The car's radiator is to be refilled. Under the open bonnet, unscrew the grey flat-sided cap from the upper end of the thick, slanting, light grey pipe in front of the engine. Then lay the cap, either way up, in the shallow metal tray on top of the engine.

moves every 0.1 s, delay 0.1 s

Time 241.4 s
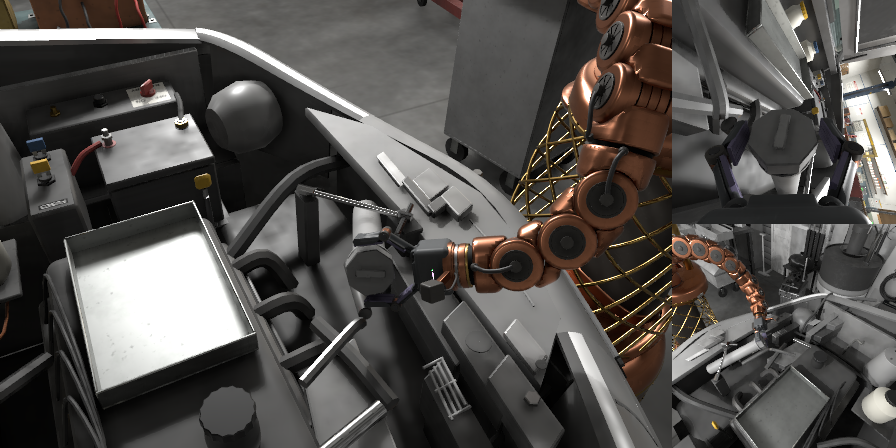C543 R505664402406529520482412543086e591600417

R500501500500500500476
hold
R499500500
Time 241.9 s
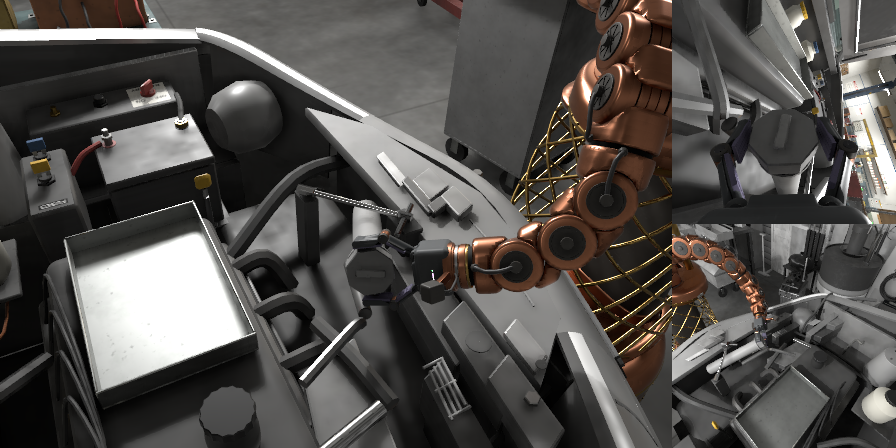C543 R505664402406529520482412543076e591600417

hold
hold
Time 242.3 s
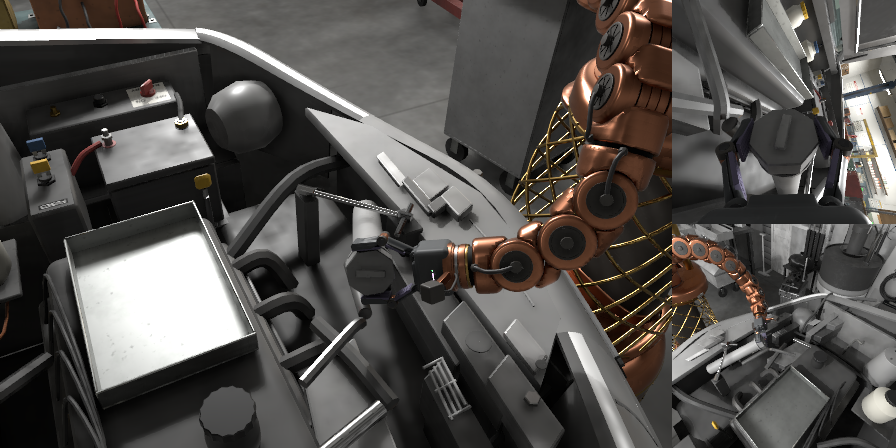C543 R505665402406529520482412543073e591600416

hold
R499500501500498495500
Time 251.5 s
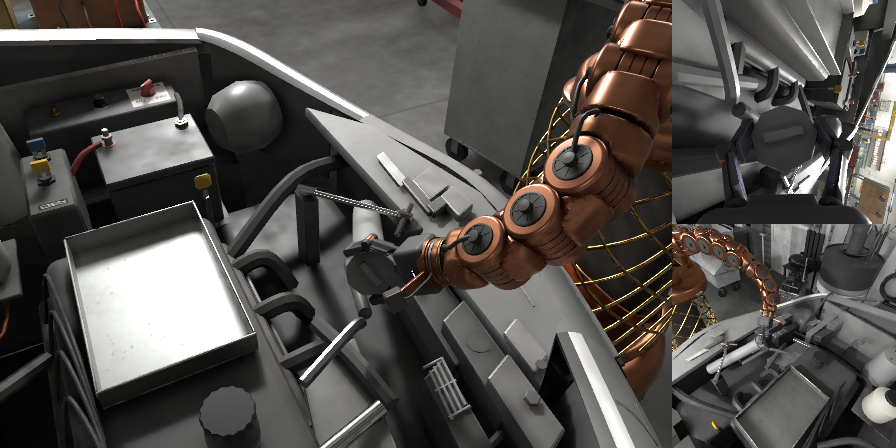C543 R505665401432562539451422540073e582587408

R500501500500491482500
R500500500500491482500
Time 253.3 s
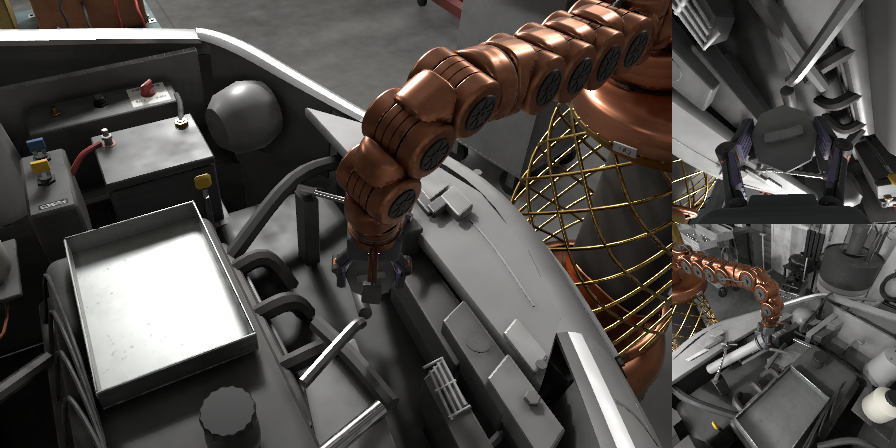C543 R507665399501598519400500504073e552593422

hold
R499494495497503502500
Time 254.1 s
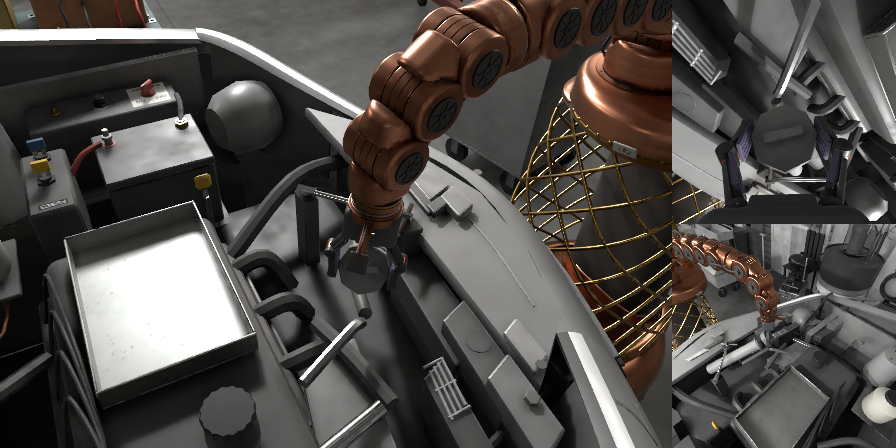C543 R504656394490600500403490524073e555577426

R480479500486512508500
R476482501487512508500
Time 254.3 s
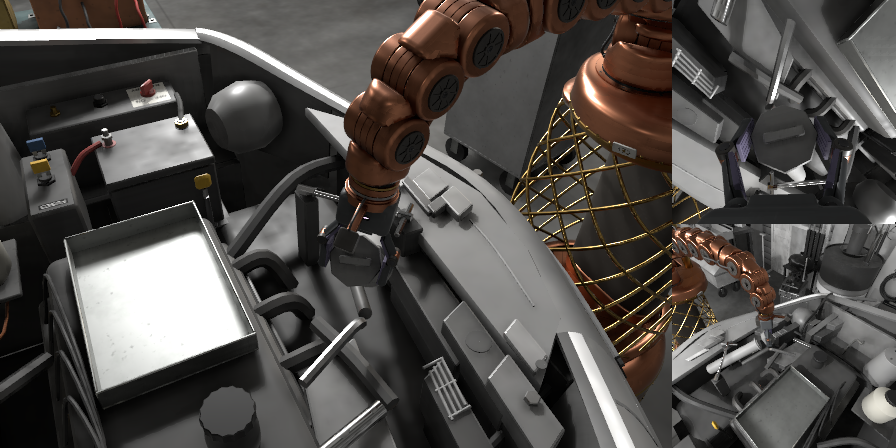C543 R499651394482598490408487536073e556569432

R472482502487512509500
R468484504487512509500
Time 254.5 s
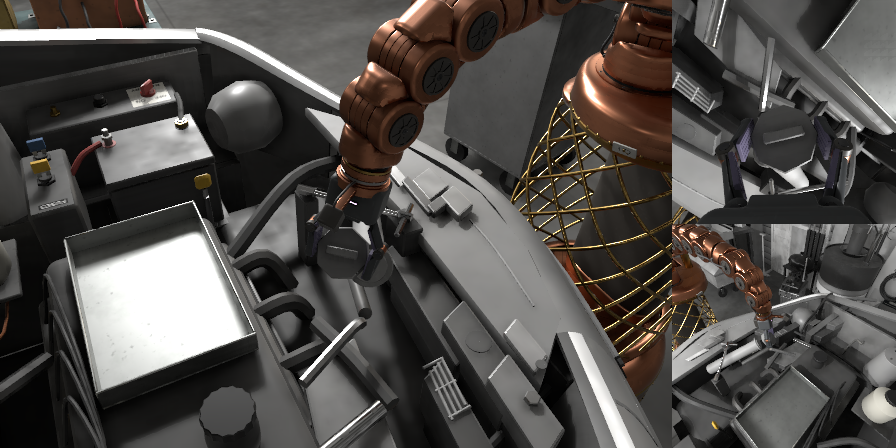C543 R494648394477596484411486543073e556567434

R465489506487512508500
R460492506487512508500
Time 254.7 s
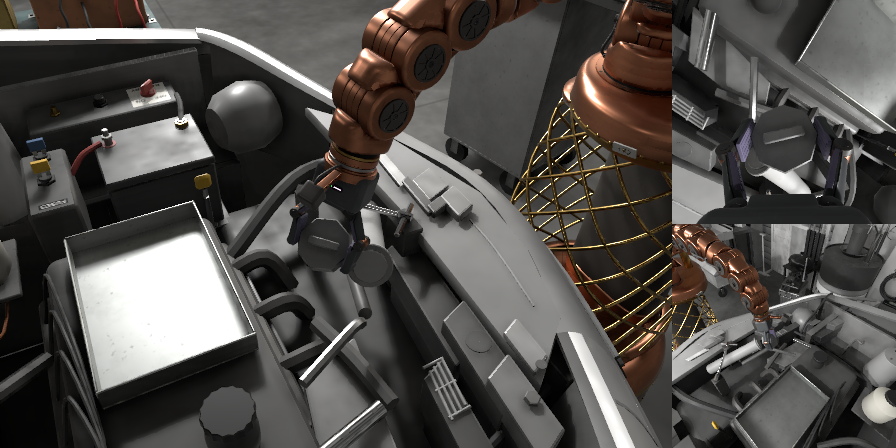C543 R488645394470593478416485552073e554566438

R458494507487512509500
R456499507487512509500
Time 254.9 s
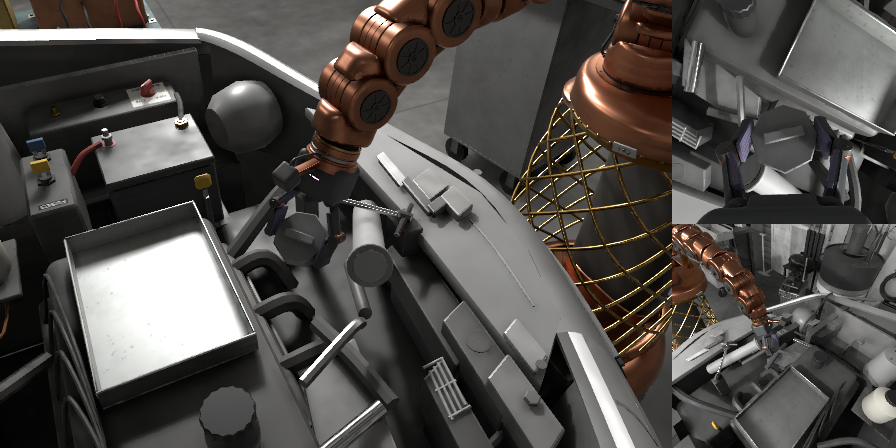C543 R479643396463589472422486561073e552567441

R454503508487513510500
R453507508487513510500
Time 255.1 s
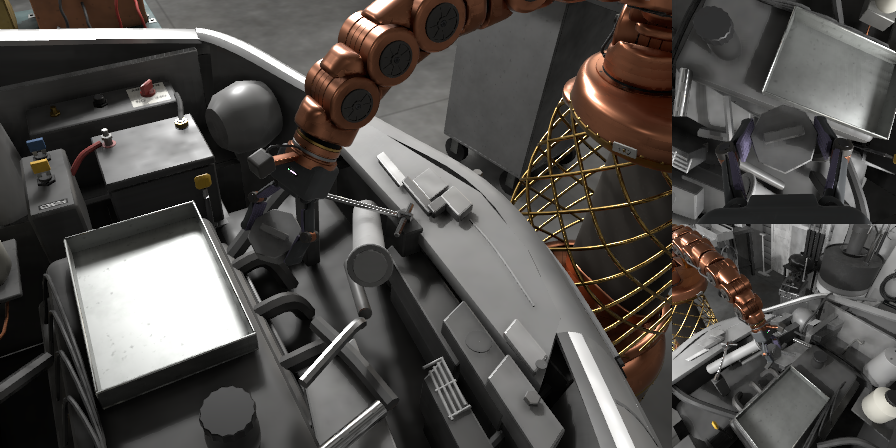C543 R470643397455584468428488568073e550570443

R453508507486513510500
R455514507486512509500
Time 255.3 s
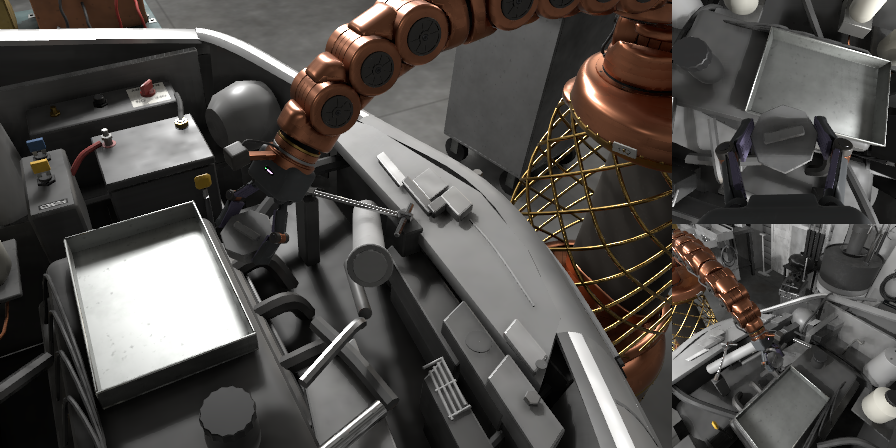C543 R460644398447577465436490576073e546576444

R457517506487512510500
R461522505488511509500
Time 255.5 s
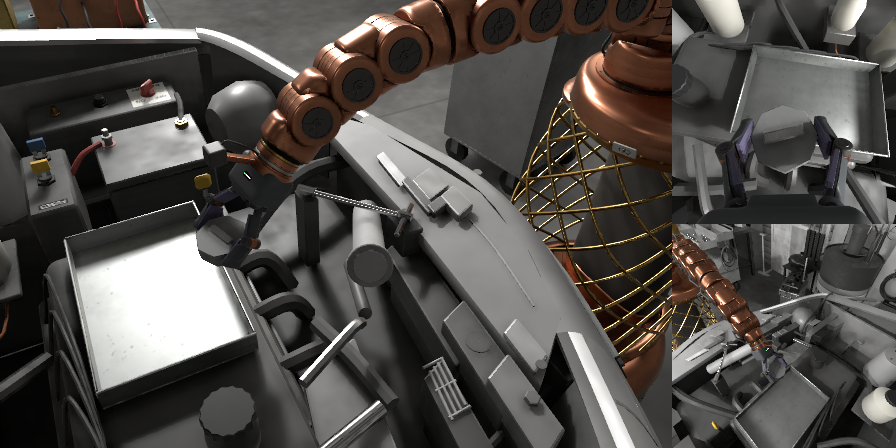C543 R448648400438569463445495583073e541589445

R466527503490510508500
R473528501493506506500e488547502
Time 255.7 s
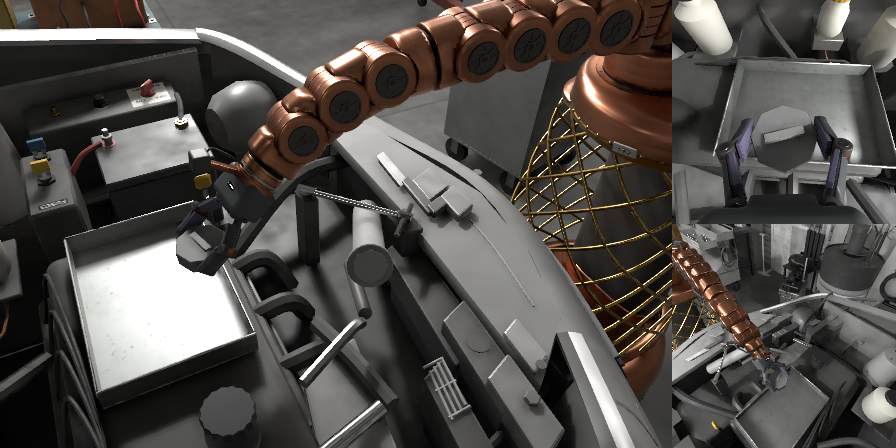C543 R442652401433564463450498587073e540595445

R483529499e487538506
R492520500e492522505
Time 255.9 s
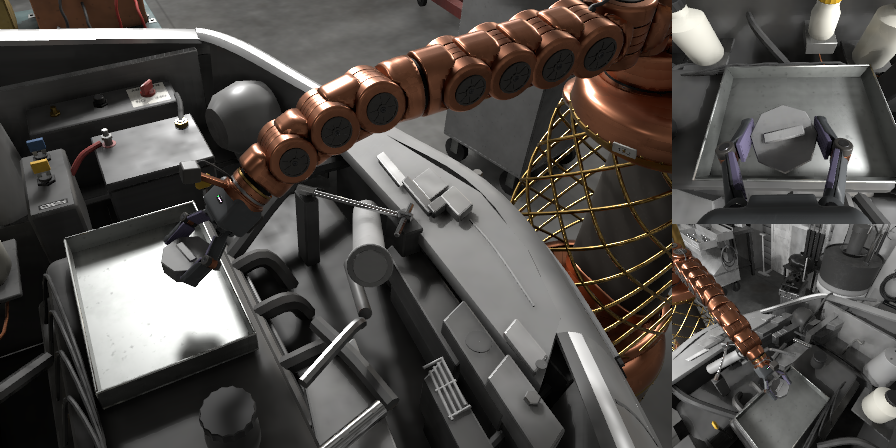C543 R437658401429561464454500589073e537606445

Re496505503
hold
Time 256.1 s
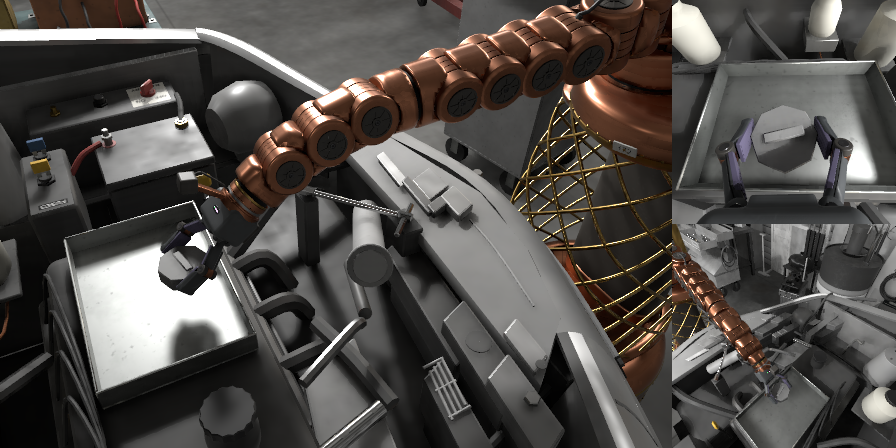C543 R436662400429560463453500588073e535611446

R499500501
hold
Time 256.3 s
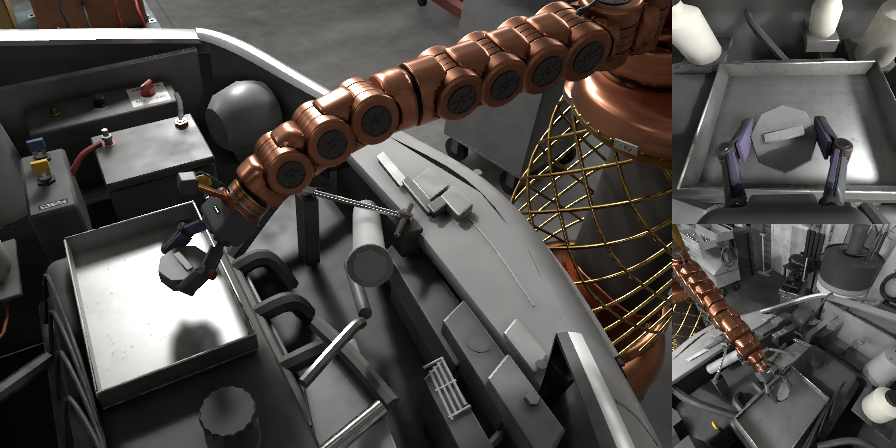C543 R436661400429560463453500588073e535610446

hold
R501511500e497504501
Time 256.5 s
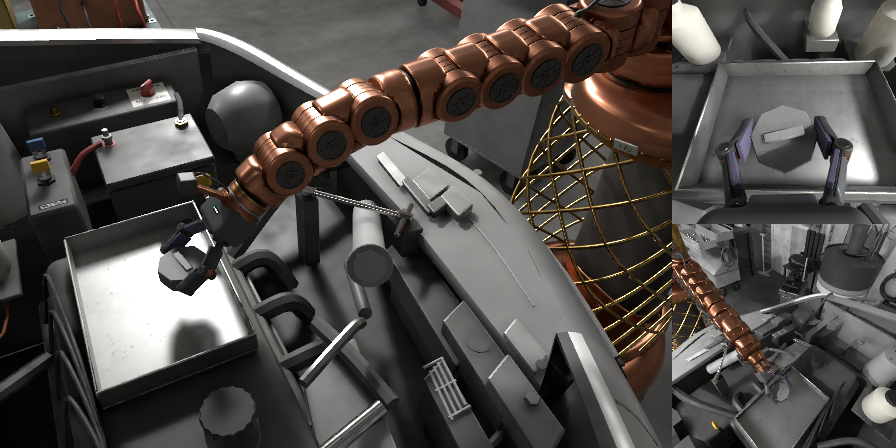C543 R436662400429560463453500588073e535611447

R501521500e495510503
R500524499e497513503
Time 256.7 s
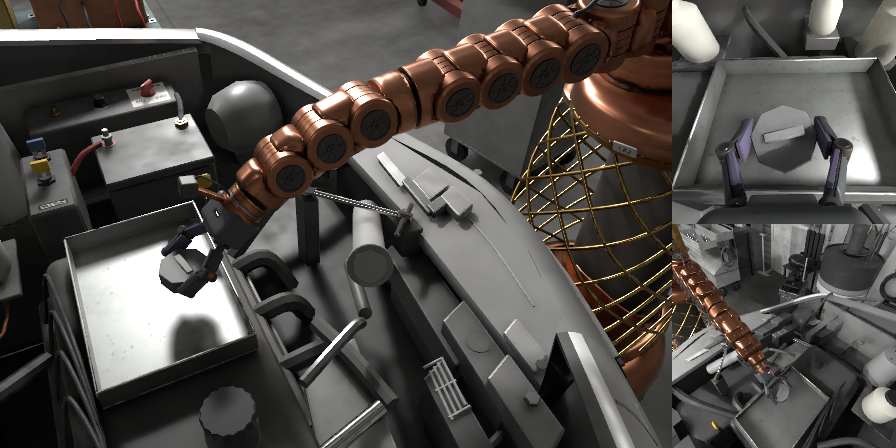C543 R436665401429560463453500588073e535612447

R500518500e498512503
R500518500e497511504
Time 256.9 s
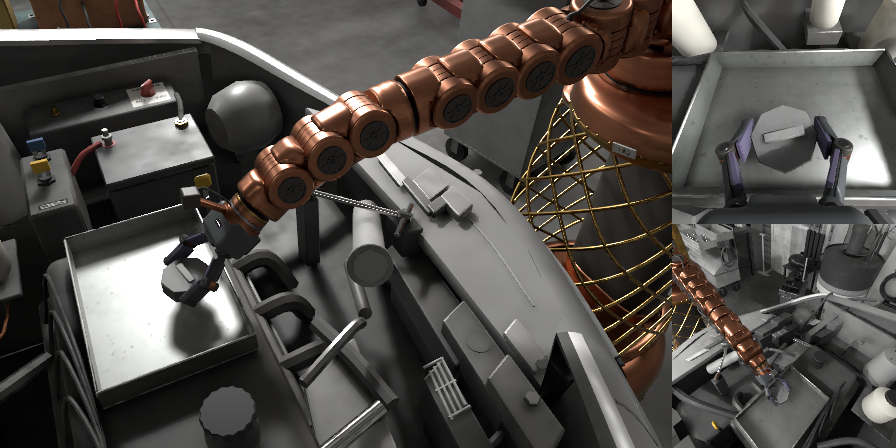C543 R436669400429560463453500588073e534615447

R500513501
R501509500
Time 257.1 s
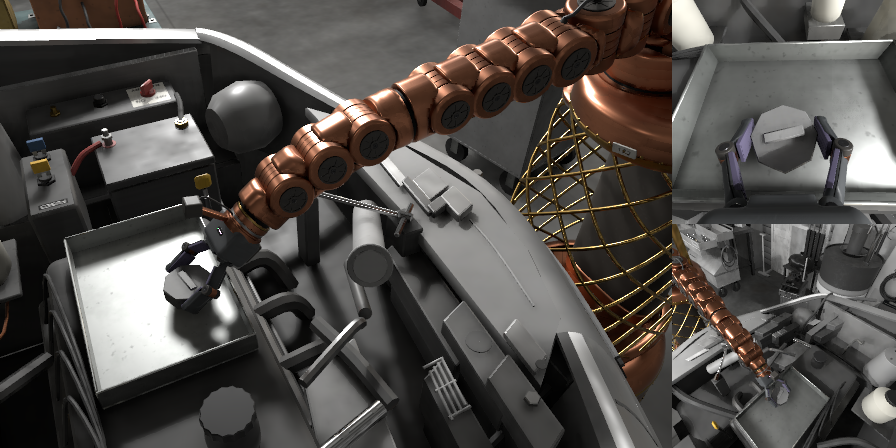C543 R436673401429560463453500589073e533618448

R500506500
hold
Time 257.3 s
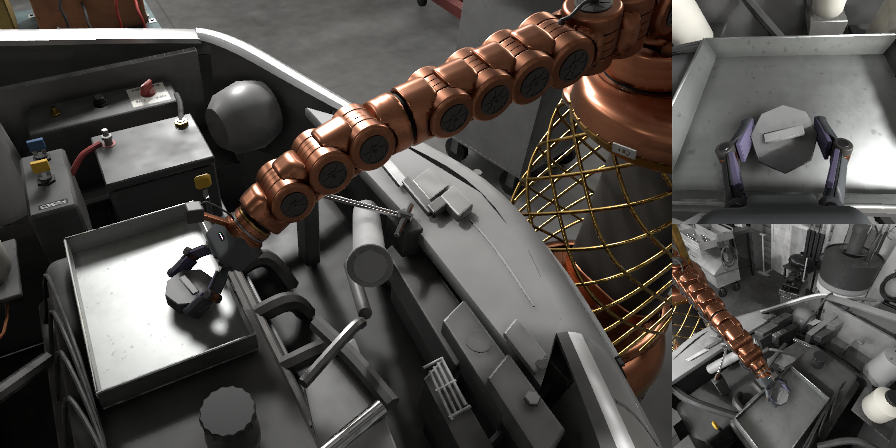C543 R436674400429560463453500588073e533619448

hold
R500501500500500501516
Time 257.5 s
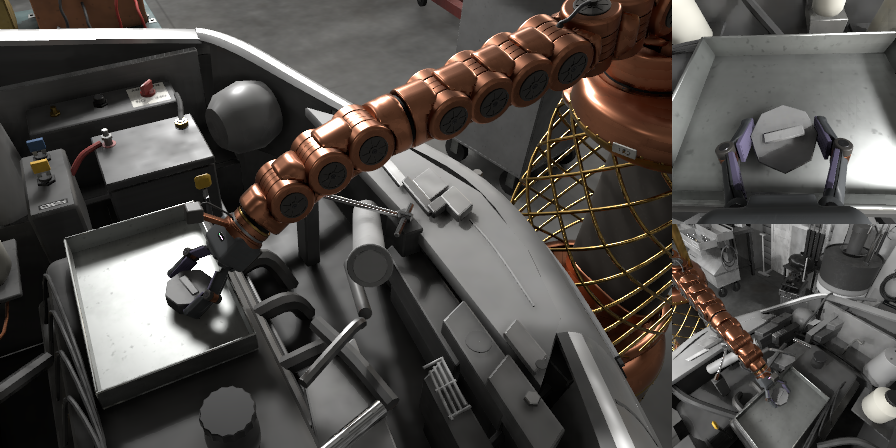C543 R436675400430560463453500588073e533621448

hold
R500500500500500500500
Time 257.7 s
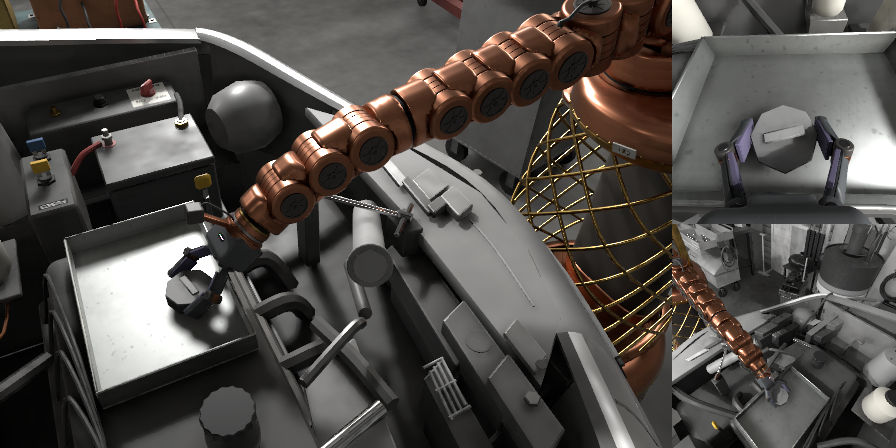C543 R436675400429560463453500588077e533620448

hold
hold
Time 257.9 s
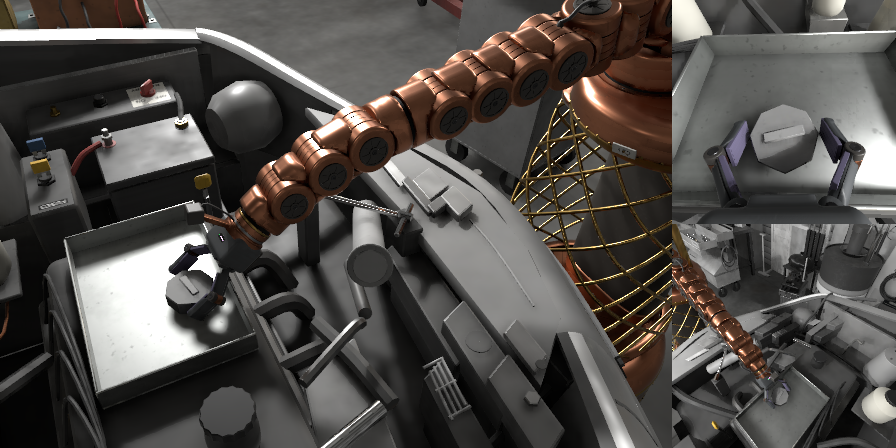C543 R436675400429560463453500588090e533621448

hold
R500497500
R501488501
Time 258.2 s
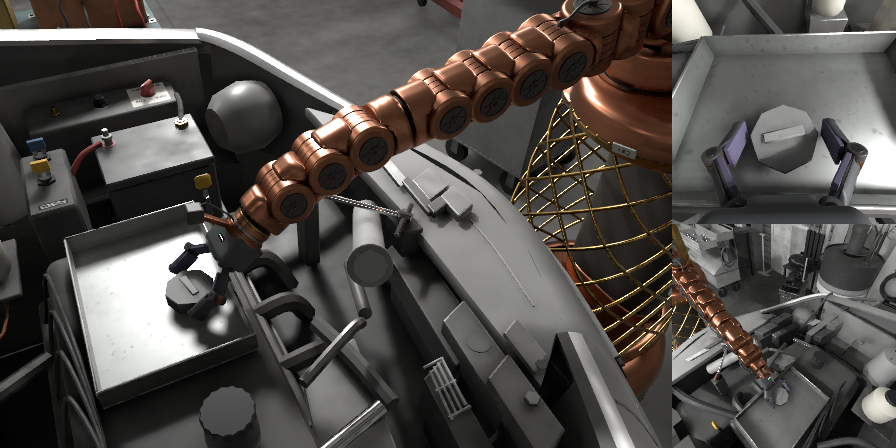C543 R436675400429560463453500588090e533620448

R503476502
R507465505
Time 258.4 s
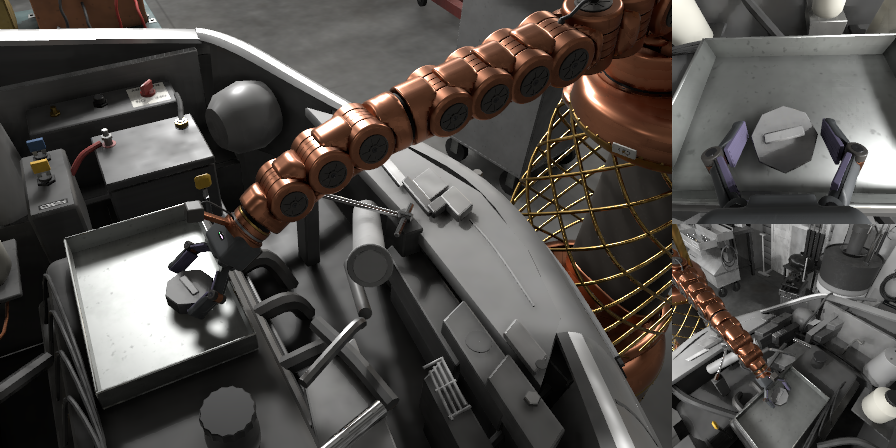C543 R436673400429560463453500588090e533617448

R511459506e509448499
R515458508e516453498
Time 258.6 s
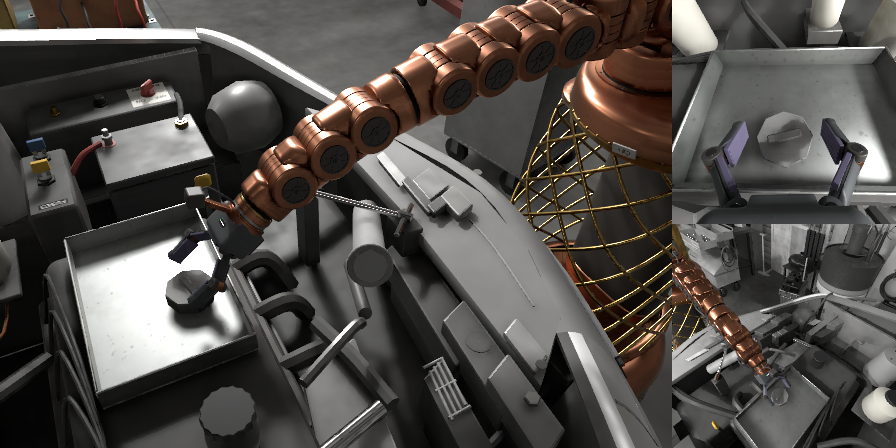C543 R438664402429560462453500588090e535601449

R518460508e517454502
R521461511e517452508
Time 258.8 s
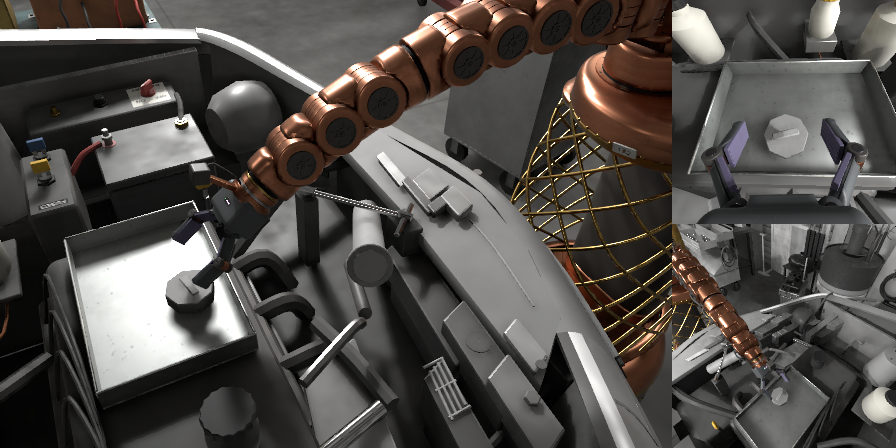C543 R441657403429559462453500588090e536596449

R524463511
R525464511
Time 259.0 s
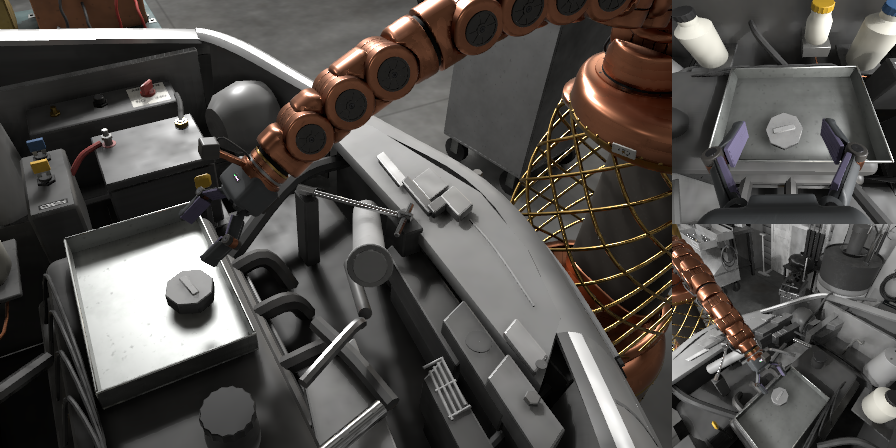C543 R445649405429559462453500588090e540585451

R525468513
R521479510
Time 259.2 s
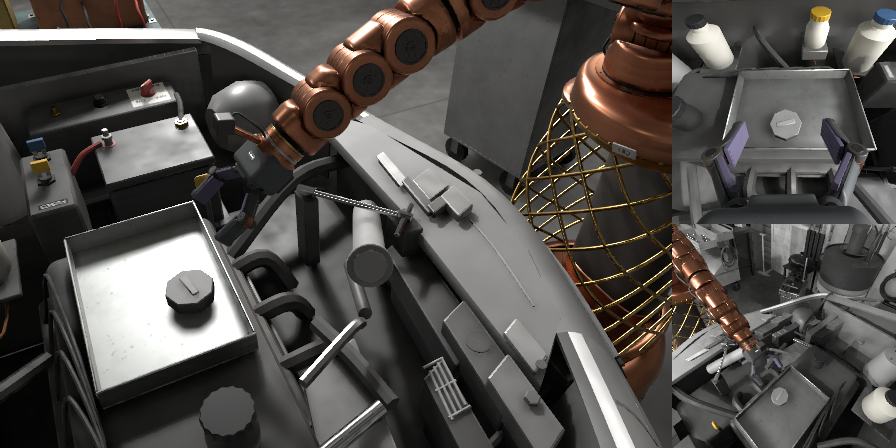C543 R451640408429559462453500588090e544575454

R509490505
hold
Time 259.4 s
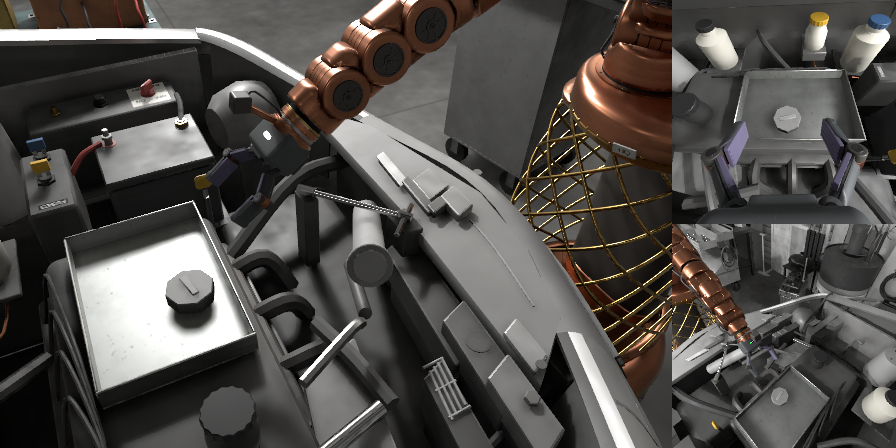C543 R456635410429559462453501588090e549570458

hold
hold
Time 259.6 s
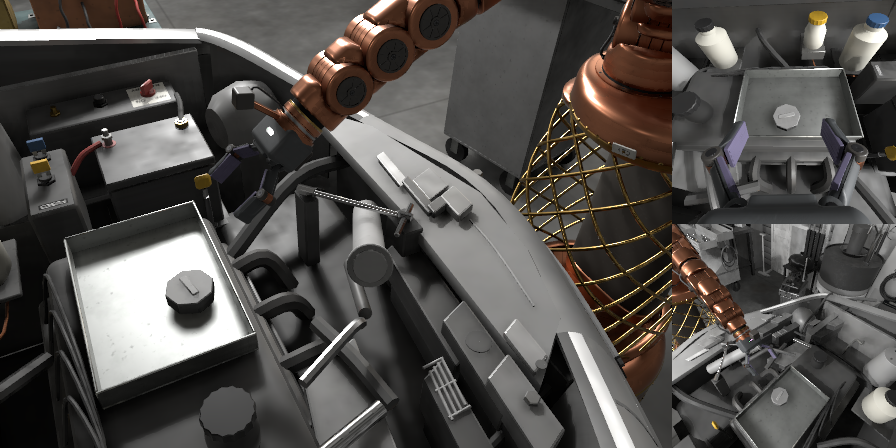C543 R456635410429560462453500588090e549570458

R500500500
hold
